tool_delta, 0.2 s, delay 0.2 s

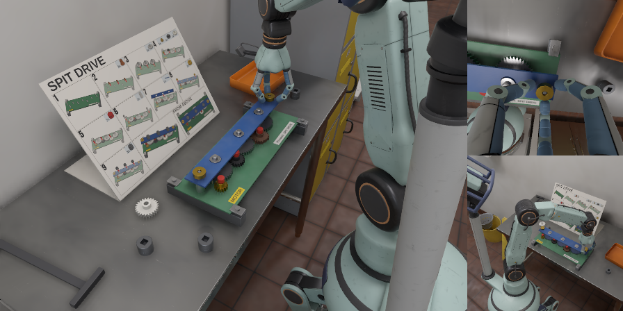R 107 542 860, 1 100 0, 79 0 62, 37, tips 0 -27 147, 23 13 146, -23 13 146. Base. Camera 1499, 1 67 75, 100 -1 0

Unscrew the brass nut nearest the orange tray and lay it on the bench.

R500499500500499609494t500505500i496498500m504498500 B500500500
